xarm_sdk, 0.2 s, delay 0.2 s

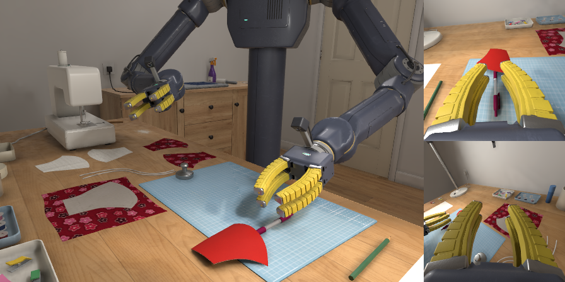R 655 -169 190, 97 21 -14, 15 -94 -32, 51. L 786 176 58, 85 -42 -31, -44 -90 0, 25. Camera 1312 265 311, -90 -35 -26, -36 93 0
right.set_servo_cartesian([655.0, -168.9, 190.2, -113.3, -69.6, -56.1])
right.set_gripper_position(390)
left.set_servo_cartesian([785.9, 175.8, 57.5, 179.2, -72.0, -25.2])
left.set_gripper_position(197)

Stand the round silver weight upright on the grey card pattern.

right.set_servo_cartesian([638.7, -125.5, 125.6, -159.6, -65.5, -12.0])
right.set_gripper_position(385)
left.set_servo_cartesian([785.8, 175.9, 57.5, 179.1, -72.0, -25.2])
left.set_gripper_position(190)
